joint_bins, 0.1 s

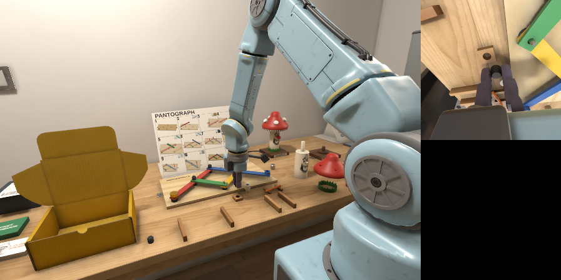R joints 91 42 8 123 -25 19 -71, 97 -422 56, 0 0 -100, -1 -100 0, 15. Torso joints 511. Base. Camera 377 144 403, -30 -91 -29, -94 33 -5

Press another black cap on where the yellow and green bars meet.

127 130 130 119 128 137 125 0 128 128 128 128
